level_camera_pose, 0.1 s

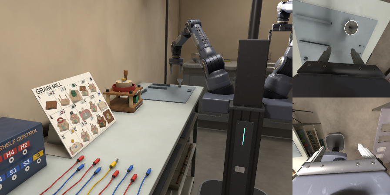R 890 75 1650, 0 100 0, 94 0 -35, 110. L 243 333 1970, 0 100 0, 98 0 -22, 64. Base. Camera 474, 0 27 96, 100 0 0
R722519662500600500594500465110 L561583743500600500598500478064 B500500500

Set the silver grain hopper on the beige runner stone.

L569587752500600500598500479064
